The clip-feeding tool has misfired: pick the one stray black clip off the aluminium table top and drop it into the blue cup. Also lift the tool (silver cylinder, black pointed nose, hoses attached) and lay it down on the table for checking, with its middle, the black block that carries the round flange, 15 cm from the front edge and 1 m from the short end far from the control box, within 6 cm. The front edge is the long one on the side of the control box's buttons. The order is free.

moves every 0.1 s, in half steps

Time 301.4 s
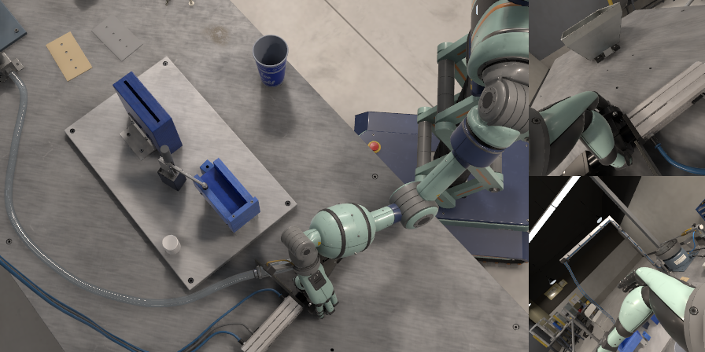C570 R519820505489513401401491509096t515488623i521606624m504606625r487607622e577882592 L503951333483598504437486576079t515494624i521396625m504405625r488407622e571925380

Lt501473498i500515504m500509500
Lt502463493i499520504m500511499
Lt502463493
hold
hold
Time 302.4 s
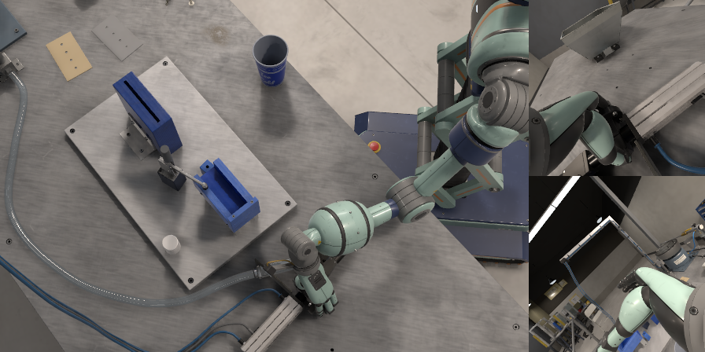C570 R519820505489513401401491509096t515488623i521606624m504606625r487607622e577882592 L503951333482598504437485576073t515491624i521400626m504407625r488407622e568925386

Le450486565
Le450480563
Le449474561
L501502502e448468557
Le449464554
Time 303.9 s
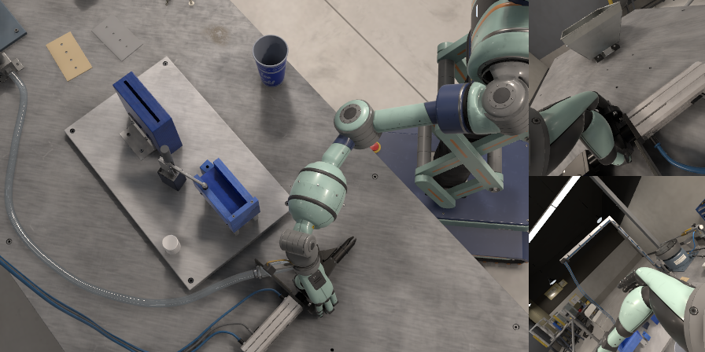C570 R519820505489513401401491509096t515488623i521606624m504606625r487607622e577882592 L503951333483598504437486576074t516491624i521398625m504407625r488407622e538896423

Le471436500
Le474438495
Le476438488
L499502502500500500500e481442485
Le483444478
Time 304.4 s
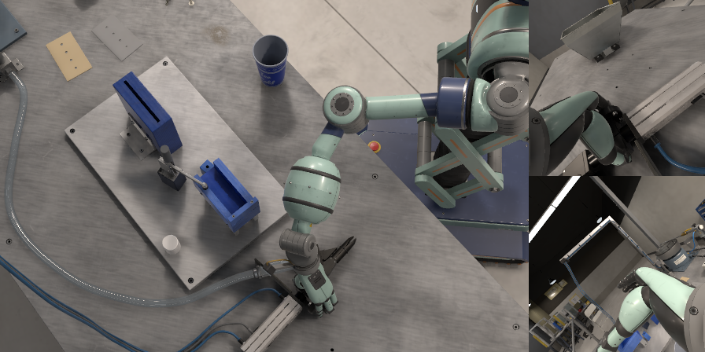C570 R519820505489513401401491509096t515488623i521606624m504606625r487607622e577882592 L503951333482598504437485576074t515491624i521398625m504407625r488407622e531878423

Le487448477
Le491452476
L499500502e492460471
L499492504e496466480
L499480504499500498500e497482490
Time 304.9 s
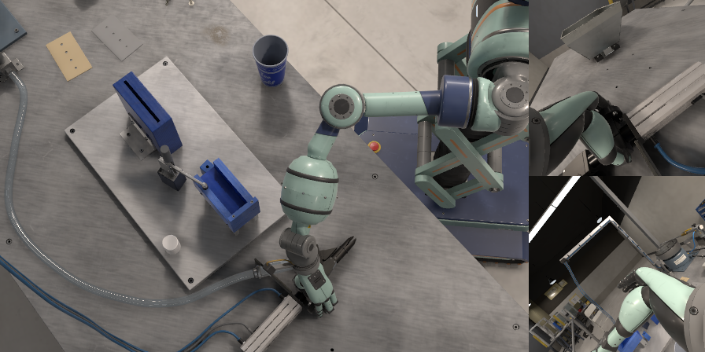C570 R519820505489513401401491509096t515488623i521606624m504606625r487607622e577882592 L503951333483598505437485576074t516491624i522398625m504407625r488407622e528862418

L499460502e499480496
Re491508490 L502442499e499468496
L507412504496498501500i499519503e501432498
L520402511498496501500e504426501
L540408524499492502500e508428514
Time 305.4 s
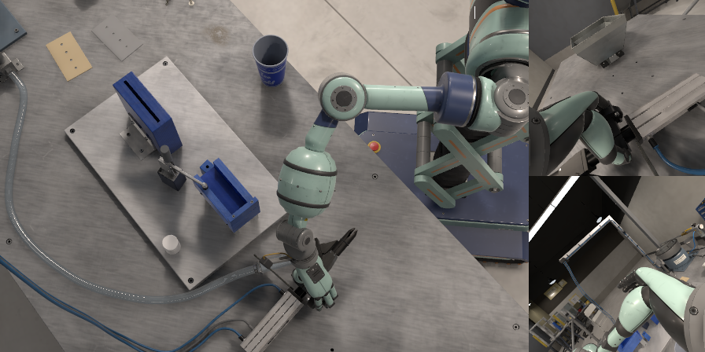C570 R518820504490513401401491509096t515488623i521606624m504606625r487607622e577882592 L504938334485599503435487575072t516490625i522402626m503405625r488406622e528847418

L555428540501488502500r500505500e513428523
L568462555501486502500e514442521
L571480558501484502500e516448518
L574490560501484502500r500503500e516454512
L576492559501486502500e517456508
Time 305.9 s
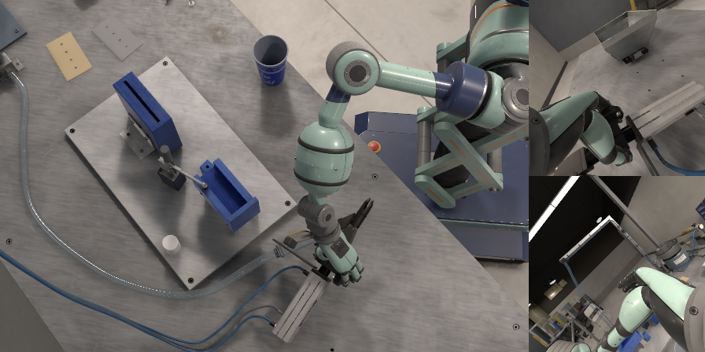C570 R518820504490513401401491509096t515488623i521606624m504606625r487607622e577881592 L519931347484599501425487565072t517490625i522402626m503405625r488407622e533828424

L576492561501486502500e518460505
L578492561501486502500e519462501
L578490561501486502500r500501500e519466501
L578492561501486502500e516474504
L578504559501488502500r500499500e508492512
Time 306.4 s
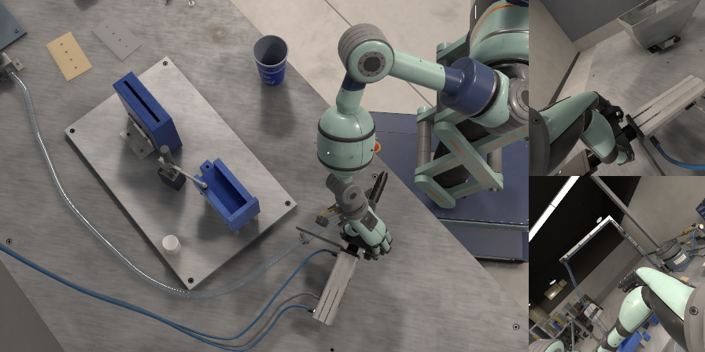C570 R518820504490513401401491509096t515488623i521606624m504606625r487607622e577881592 L537932361483599498417487555072t521491625i521402626m503406625r488408621e539816424

L575518557502490499500e497526532
L565536545502494499500e485554550
L556548534t493465493r500501500e478576552
L544546523e478574538
L537536514e483562528
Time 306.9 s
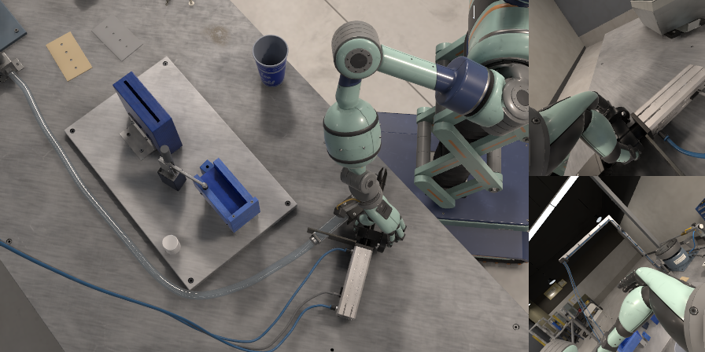C570 R518820504490513401401491509096t515488623i521606624m504606625r487607622e577881592 L546944370484599497414487550057t524482624i521408628m504412625r488408621e535826432

L523540506501500502500t495467491i500514501m500513499r500505500e484560517
L506542500t499486495i500514496m500512499r500505500
L497526497t496516507i500483497m499500501r500502500
L498510499t496518508i500481497m500498501r500503500
Lt497513506i500487498m500500501r500505500
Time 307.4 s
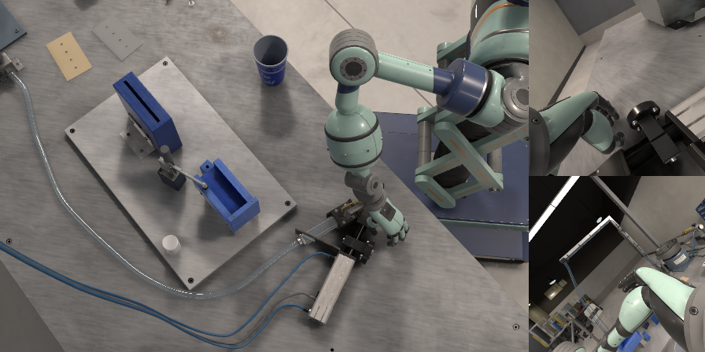C570 R518820504489513401401491509096t515488623i521606624m504606625r487607622e577882592 L548951371483599497414487550035t516464623i521408626m504421625r488412621e533833431

Li500500499m500504501
Lt499500501i500504500m500504500r500505500
Li500506500m500505500r500505500
Lm500505500r500505500
Lt500498500i501505500m500505500r500505500
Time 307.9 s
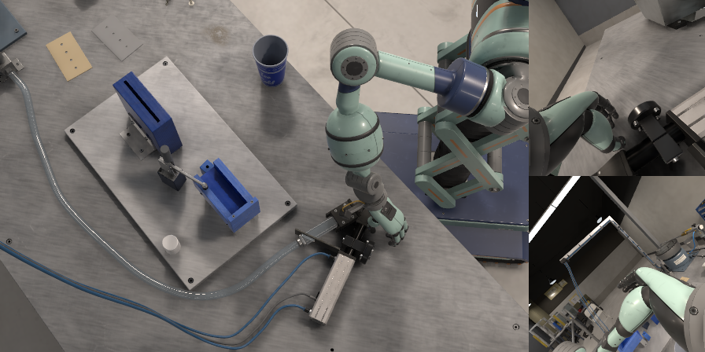C570 R519820505489513401401491509096t515488623i521606624m504606625r487607622e577881592 L548951371483599498414487550031t515466624i520413625m504428625r488421621e533833431

Lt500498500i501505500m500505500r500505500
Lt500498500i500505500m500505500r500505500
R506498498 L506498500t500498500i500505500m500505500r500505500
Lt500498500i500505500m500505500r500505500
Lt500497500i500505500m500505500r500505500
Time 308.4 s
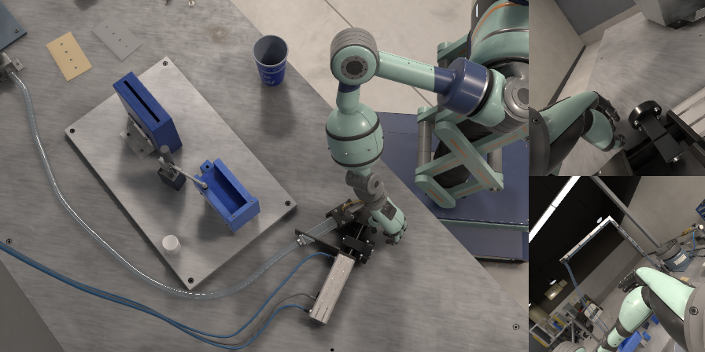C570 R519820505489513401401491509096t515488623i521606624m504606625r487607622e577882592 L549951371483599498414487550020t515463624i521421625m504436625r488428621e533833431

Lt500497500i500505500m500505500r500505500
Lt500497500i500505500m500505500r500505500
Lt500497500i500505500m500505500r500505500
Lt500497500i500505500m500505500r500505500
Lt500497500i500505500m500505500r500505500
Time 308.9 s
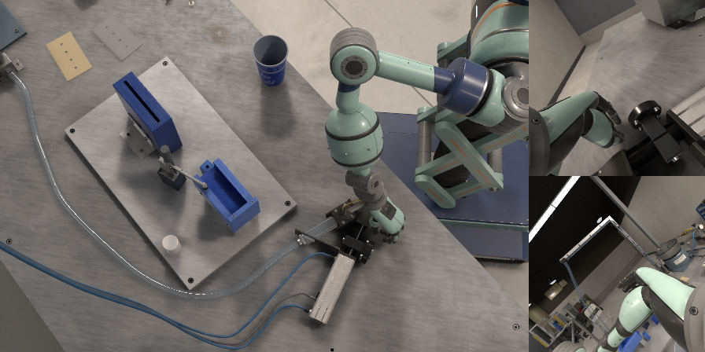C570 R519820505489513401401491509096t515488623i521606624m504606625r487607622e577882592 L549951371483599498414487550009t515460624i521428625m504443626r488436622e533833431

Li500505500m500505500r500505500
Li500505500m500504500r500505500
Lt500504500i500511500m500496500r500502500
L505484496t500510500i500506500m500491500r500497500
L505466496t500513500i500499500m500488500r500493500e509486518
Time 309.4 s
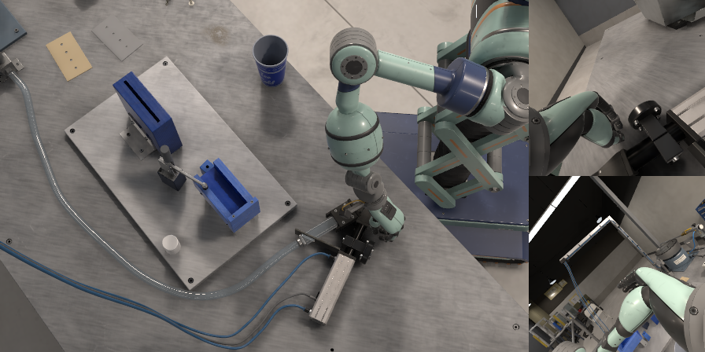C570 R519820505489513401401491509096t515488623i521606624m504606625r487607622e577882592 L549950371483599498414487550004t515461624i521440626m504444625r488441622e533832432

L505454496t500514500i500492500m500488500r500491500e513472517
L507454496498500501500t500513500i500490500m500488500r500490500e515470514
L507452496497502503500t500512500i500489500m500489500r500489500e516472520
L503454495495502504500t500511500i500489500m500489500r500489500e518474526
L493458490493502504500t500511500i500489500m500489500r500489500e516482525
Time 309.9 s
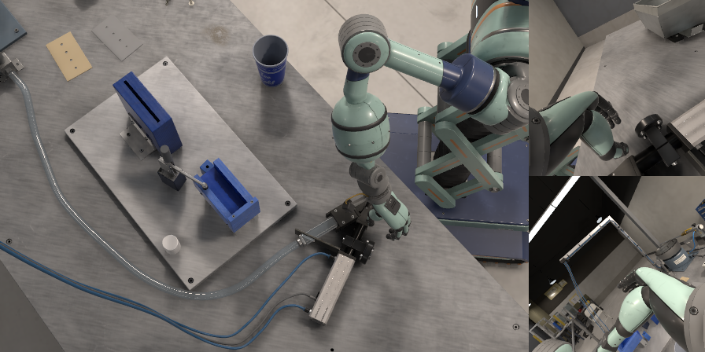C570 R519820505489513401401491509096t515488623i521606624m504606625r487607622e577882592 L549938370482598496415486551041t515481625i521425626m504425626r488425622e538820432

L483468484491504505500t500511500i500489500m500489500r500489500e511494522
L473482479493504504500t500512500i500489500m500489500r500489500e500508515
L466496477493504504500t500512500i500489500m500489500r500489500e492520507
L464504475493502506500t500511500i500489500m500489500r500489500e486526502
L464506475493502506500t500511500i500489500m500489500r500489500e486530502
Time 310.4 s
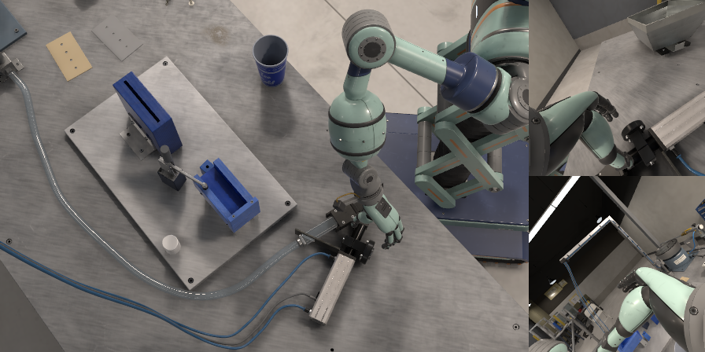C570 R519820505489513401401491509096t515488623i521606624m504606625r487607622e577882592 L541934365478597490417487555076t515499625i521407626m504407626r488407622e539818432

L466508477493502504500t500510499m500490499r500490500e485530500
L471508479493504504500i500495500r500493500e486528502
L482502487i500497500e490522501
Lm500499500
Lt500501500
